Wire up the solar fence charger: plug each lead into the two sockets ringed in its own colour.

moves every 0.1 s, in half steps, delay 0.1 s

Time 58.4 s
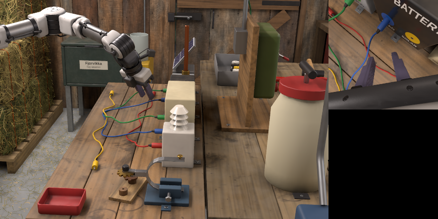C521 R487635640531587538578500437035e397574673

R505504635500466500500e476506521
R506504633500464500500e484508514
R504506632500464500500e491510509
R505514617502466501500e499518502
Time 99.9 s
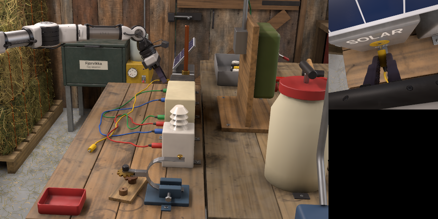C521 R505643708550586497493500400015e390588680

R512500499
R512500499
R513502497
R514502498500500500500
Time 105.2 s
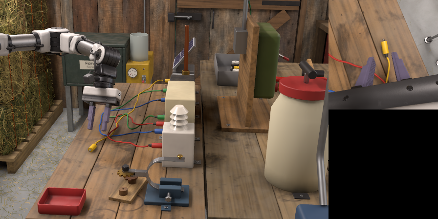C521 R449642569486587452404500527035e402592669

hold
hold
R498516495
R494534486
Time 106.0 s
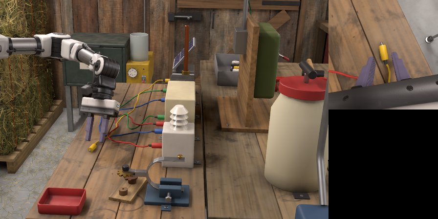C521 R447650565486586452404500527035e403597667

R497516492
R497508496
R499504497
R501504498502502501466
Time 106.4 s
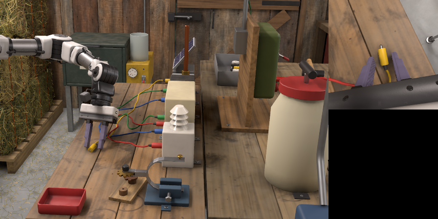C521 R447653564486586452404500527035e404598666

hold
R500504500500500500500
hold
hold
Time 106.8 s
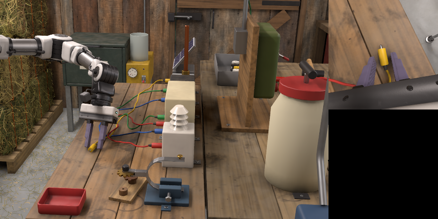C521 R446653564486587452404500528017e404598666

hold
R501504498
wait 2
R501490498500494500500
R502472501500484500500
R504440506501470498500
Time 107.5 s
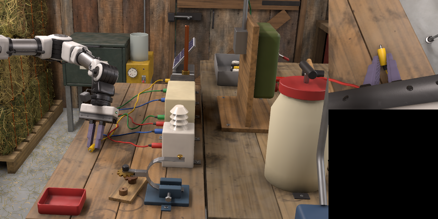C521 R447651563488587451403500523015e403596667

R509422518500456500500e474446534
R523436552500448500500e456450547
R539466587500446500500e441464555
R548488608498446499500e434480554
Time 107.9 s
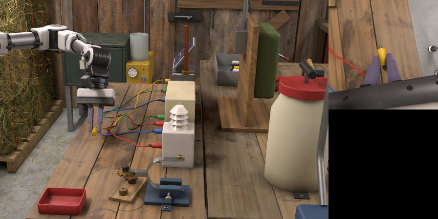C521 R450639571504587451400500493015e395587676

R549498610500444500500e434486550
R547502609500444500500e439484541
R547506611500444500500e445484533
R548506612500446500500e450488528
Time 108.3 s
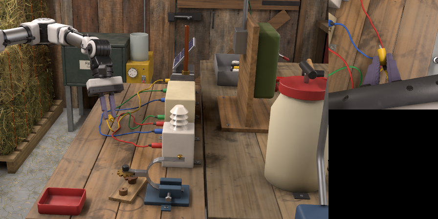C521 R460639593523587455411500454015e382584685

R548502612500446500500e458484521
R549504610502444501500
R554504606502444501500
R569506594501444498500
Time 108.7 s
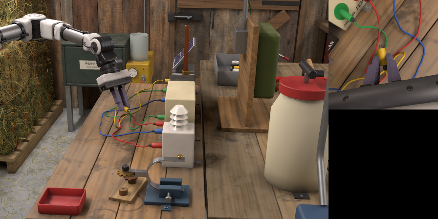C521 R470640616538587468436499423015e375581688

R583512576501444498500e527490487
R586514544500446500500e552486473
R579512518500446500500
R558510500501452498500
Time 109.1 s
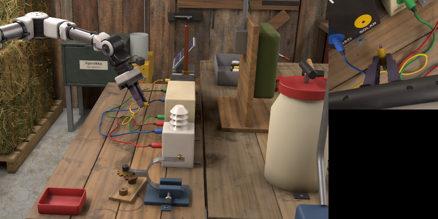C521 R487642630547587485471499404015e384580684

R537506499503462499500
R517502497500480500500
R505500498500494500500
hold
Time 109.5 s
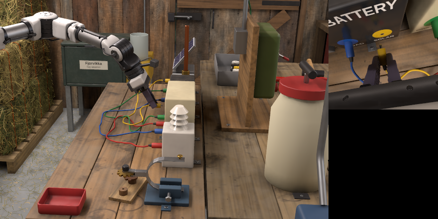C521 R494643630550587496493500400015e389579680

hold
R498500499500500500500
R499500497
R502500496
R506500492
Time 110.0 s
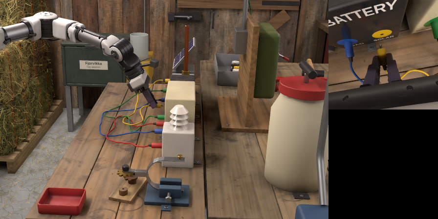C521 R494643629550587496493500400015e389579680

R509502491
R509502491
R508500493
R509500496
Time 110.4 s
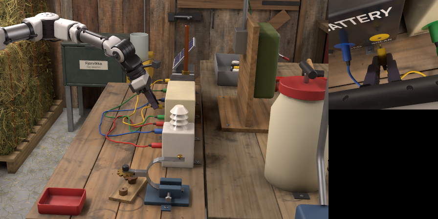C521 R496643628550587496493500400015e391580679

R511500497
R513500497
R512500499e508492493
R511500501e508492493
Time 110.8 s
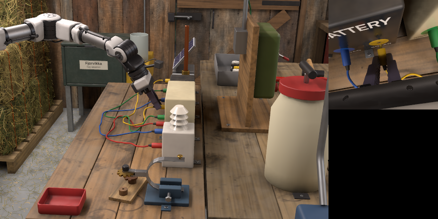C521 R498643627550587496493500400015e393580677

R512500499e511500492
R513500497
R514502498
R517502497
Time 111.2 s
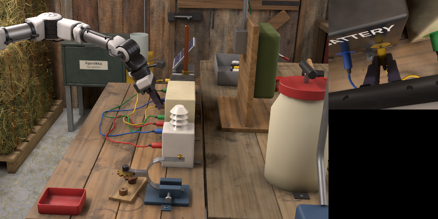C521 R499643627549587497493500400015e395580676

R520502497
R524502497
R526502498
R526502498
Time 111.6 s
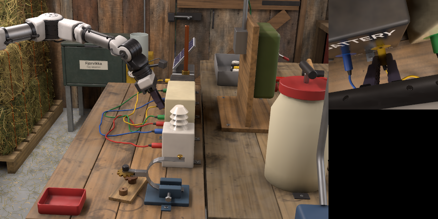C521 R501643627548588497493500400015e396580675

R520502497
hold
hold
R508502497
R498500499
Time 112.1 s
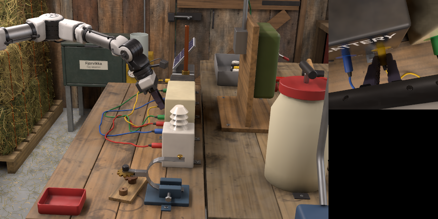C521 R501643627549587497493500400015e396580675

R496500498
R496500498
hold
hold
R500500500500500500500
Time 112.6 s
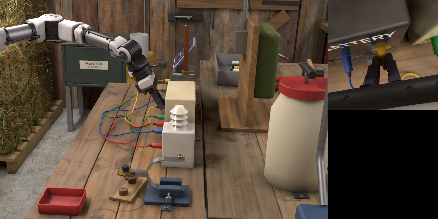C521 R501643627550587497493500400015e395580676

hold
hold
hold
R498500499500500500516
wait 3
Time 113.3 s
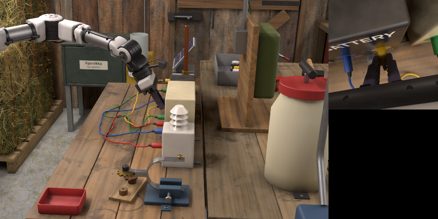C521 R501643627550587497493500400024e395580676

hold
hold
R497496501500500500504
R487490503
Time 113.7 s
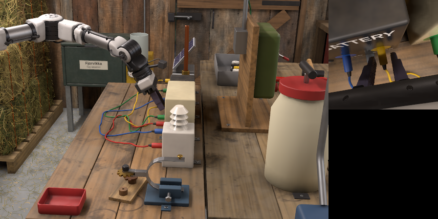C521 R501643627550587497493500400035e395580676

R472480502
R456466502
R443452502500500500526e457466527
R433442504e446458531
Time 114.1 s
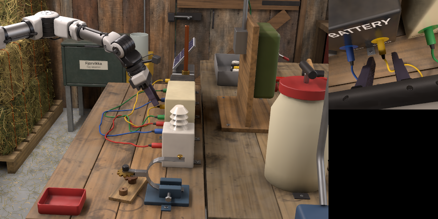C521 R490635628550586497493500400056e388576680

R430438505e443456529
R428438504e442460526
R428438504e442460522
R430438505e441460519
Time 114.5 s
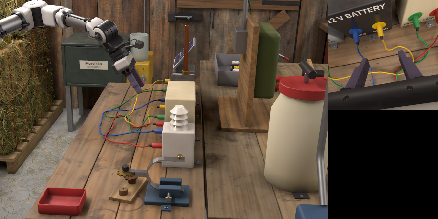C521 R477623629550586497493500400061e376567686

R435440505
R443446502
R456458502
R470474502
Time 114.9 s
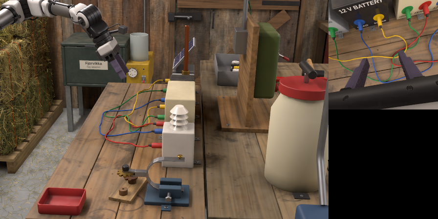C521 R465612630550586497493500400061e366561689

R483486503
hold
hold
R500500500
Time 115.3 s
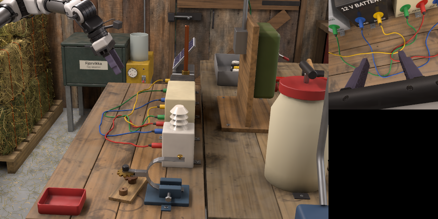C521 R463610630550587497493500400061e364561689

hold
hold
hold
hold
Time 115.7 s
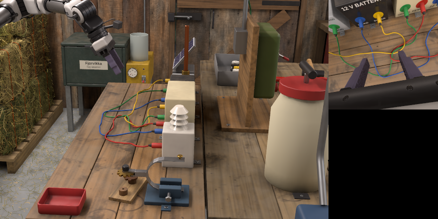C521 R463610630550587497493500400061e364561689

hold
hold
hold
hold
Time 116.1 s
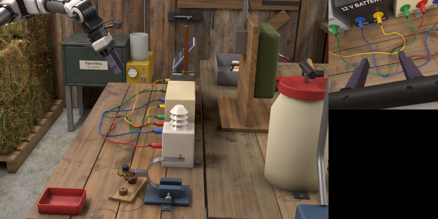C521 R463610630550587497493500400061e364561689

done
